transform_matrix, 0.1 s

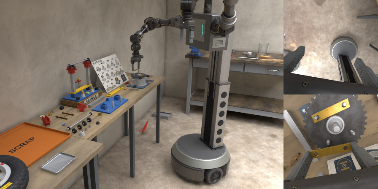R 494 -461 151, 0 0 -100, 81 58 0, 85. L 449 374 541, 0 0 -100, 0 -100 0, 110. Base. Camera 1288 1807 785, -33 -88 -35, -94 35 0
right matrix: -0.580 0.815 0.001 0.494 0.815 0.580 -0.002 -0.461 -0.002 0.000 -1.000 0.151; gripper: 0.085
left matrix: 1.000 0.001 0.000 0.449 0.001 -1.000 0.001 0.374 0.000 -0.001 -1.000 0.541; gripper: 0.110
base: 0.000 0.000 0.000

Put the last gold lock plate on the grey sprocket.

right matrix: -0.695 0.719 0.003 0.507 0.719 0.695 0.006 -0.436 0.002 0.007 -1.000 0.141; gripper: 0.075
left matrix: 1.000 0.001 -0.001 0.449 0.001 -1.000 0.000 0.374 -0.001 0.000 -1.000 0.541
